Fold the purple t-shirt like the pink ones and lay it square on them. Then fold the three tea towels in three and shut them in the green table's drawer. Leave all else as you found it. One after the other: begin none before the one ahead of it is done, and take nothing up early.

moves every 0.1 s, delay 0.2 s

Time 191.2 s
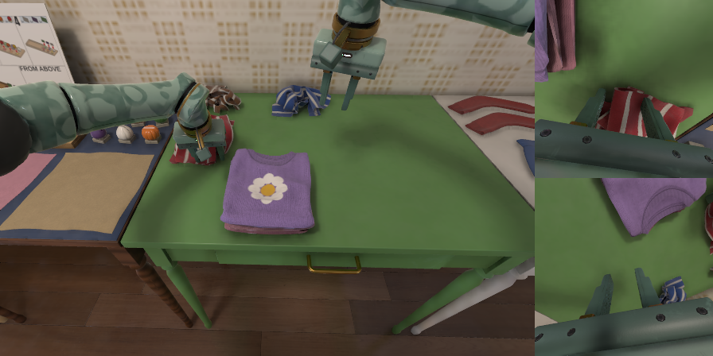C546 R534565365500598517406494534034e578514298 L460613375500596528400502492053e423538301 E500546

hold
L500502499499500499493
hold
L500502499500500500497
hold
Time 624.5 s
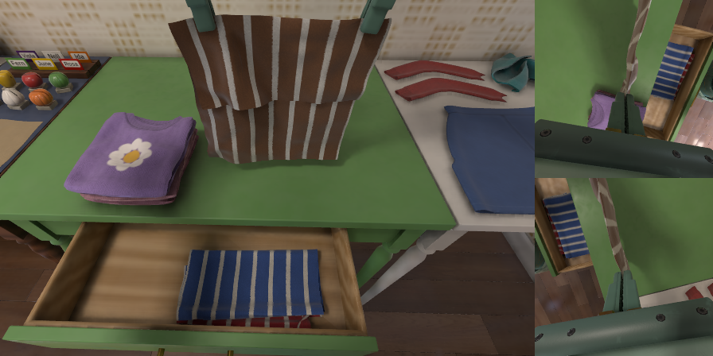C550 R530528333488598514501486599002e592492283 L482529333512598513500513401002e417495288 E500550

B445483499
B447484499
B452486499
B463489499
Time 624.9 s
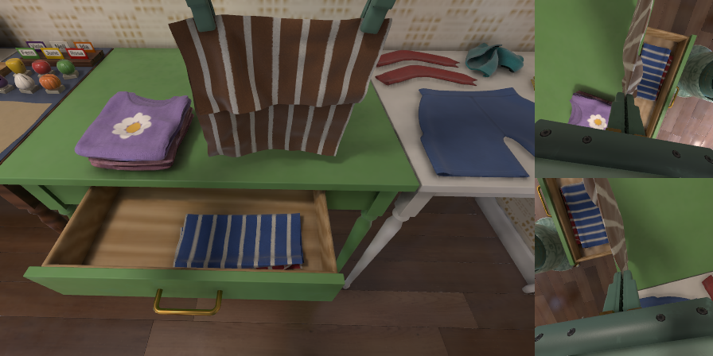C550 R530528333488598514501486599002e591492285 L482528333512598514500514401002e417495290 E500550

B475493500
B489497500
hold
hold
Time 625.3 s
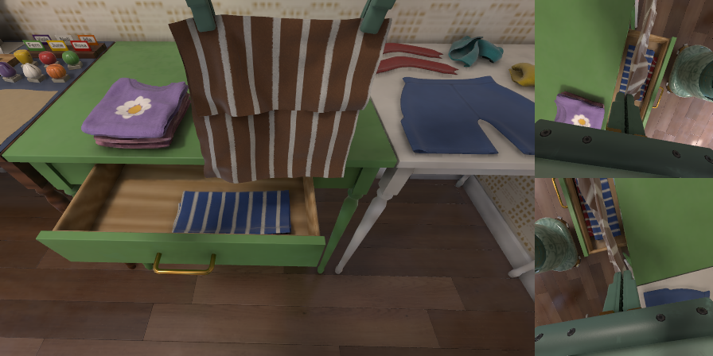C550 R530528333487598515501485599002e592492283 L482528333512598514500514401002e417495288 E500550

hold
hold
hold
hold
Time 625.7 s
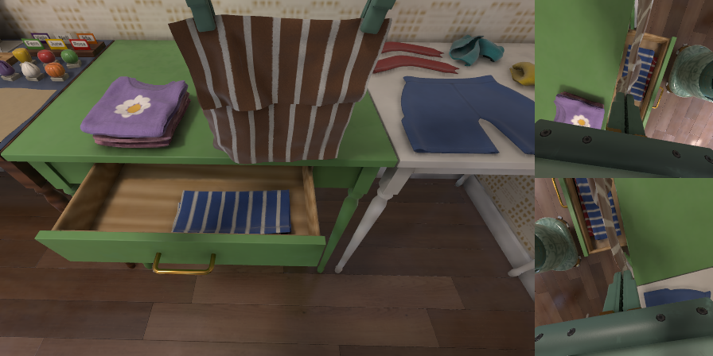C550 R530528333488598514501486599002e592492282 L482528333512598514500514401002e418495287 E500550

hold
R500499499 L500499499
hold
R496500496 L496500496
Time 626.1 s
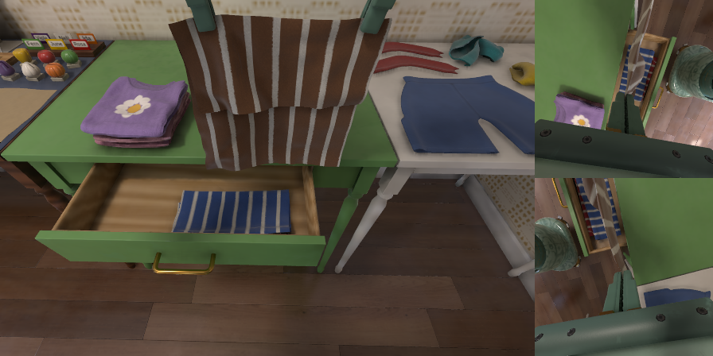C550 R530528333488598514501486599002e592492281 L482529333512598514500514401002e418495287 E500550

R488503491498500500500 L488503491498500500500
R482505488497500500500 L482505487497500500500
R481505487497499500500 L481506487497500500500
R483506487497499500500 L483506487497500500500
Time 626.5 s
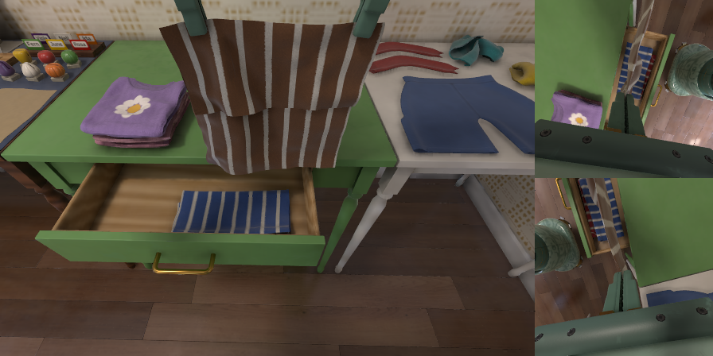C550 R528528331487598513501487599002e591492282 L479529332512598513500513401002e415496286 E500550

R484506487 L484507487497500500500
R485507488498500500500 L484508488497500500500
R486508489497500500500 L485508488
R488508490497500500500 L487508489498500501500
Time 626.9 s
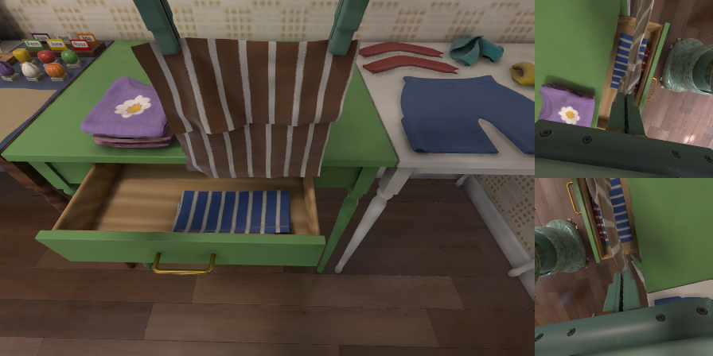C550 R519531325488599509501491600002e588493284 L471533326513599509501509400002e407498284 E500550

R490508490498500500500 L489508490498500501500
R490509490498499500500 L491509490498500500500
R491510490 L491510491498500500500
R492510491498500500500 L491511491498500500500
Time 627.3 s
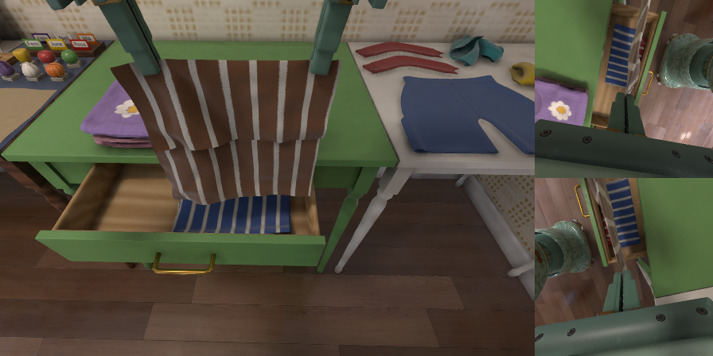C550 R514535321488599505500495600002e585494286 L465537321512599506501506400002e400501281 E500550

R492511491 L492511491498500500500
R492511491498500500500 L493511491498500500500
R493512491 L493513491
R494513492499500501500 L493513492498500500500
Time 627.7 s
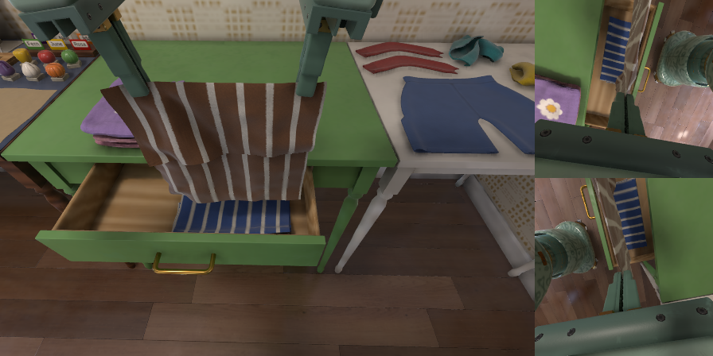C550 R510540317488599503500497600002e584496288 L462542317513599503501503400002e395504280 E500550

R495514492499500501500 L495513493
R496515493498500500500 L496514493
R497516493 L496515493499500501500
R498512495 L497512495
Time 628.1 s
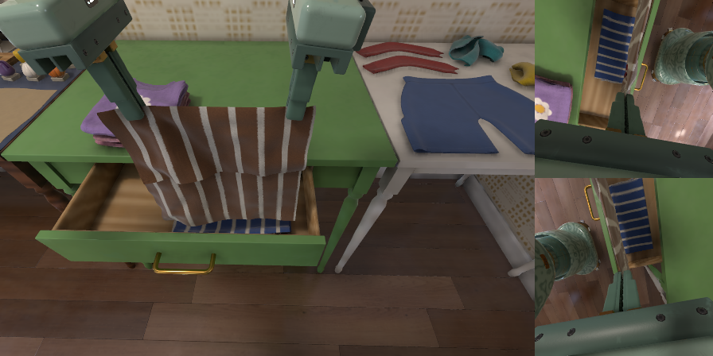C550 R508547314487599501500499600002e583499290 L459548314513599501501501400002e392508278 E500550

L499505497499500500500
R500500499 L500500499
hold
hold
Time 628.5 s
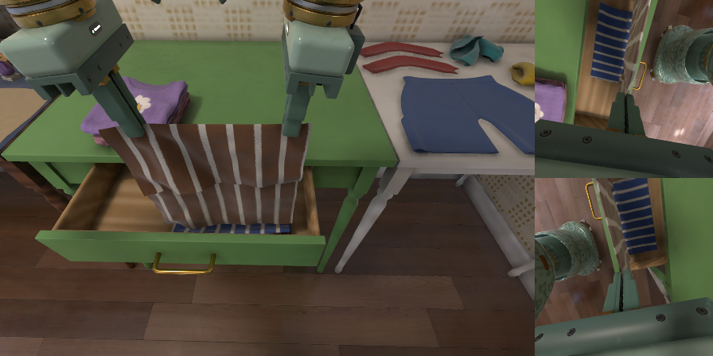C550 R507551313488599500500500600002e583501291 L458552312512599500501500400002e390510278 E500550

hold
hold
hold
hold
